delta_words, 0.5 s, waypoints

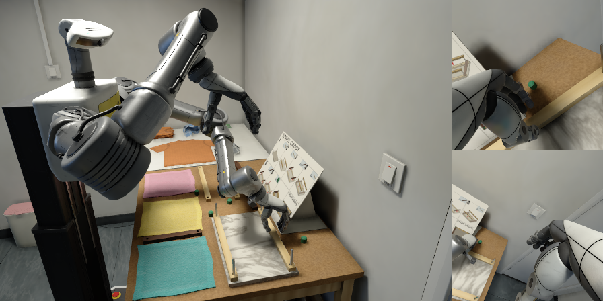R 3 256 751, 0 100 0, 100 0 4, 104, tips 9 -10 133, 25 112 135, 7 113 135, -11 113 131. L 160 712 939, -1 100 -1, -99 -1 -15, 30, tips 15 -28 134, 25 -74 135, 7 -74 135, -12 -75 132. Base. Camera 771, -1 39 92, 100 2 0

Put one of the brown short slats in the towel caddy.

R right 0 tipaway 0 L left 9 up 84 away 22 tipright 1 close 1t501500500i500501500m500500500r500500500
